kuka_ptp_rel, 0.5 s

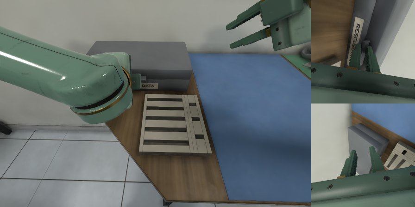R joints 130 55 -65 126 -129 100 107, 596 -170 190, 67 30 -68, -61 -30 -73, 28. L joints 142 26 -105 132 -164 109 166, 600 78 67, 81 2 -58, 58 1 81, 12. Torso joints 40. Base. Head 0 49. Camera 305 0 299, 66 0 -75, 0 -100 0

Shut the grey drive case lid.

R: PTP_REL {A1 0.03, A2 0.43, A3 0.21, A4 0.40, A5 0.29, A6 0.13, A7 -0.03}
R: GRIP(31.3)
L: PTP_REL {A1 0.66, A2 0.41, A3 1.36, A4 1.25, A5 1.90, A6 0.66, A7 -0.62}
L: GRIP(14.9)
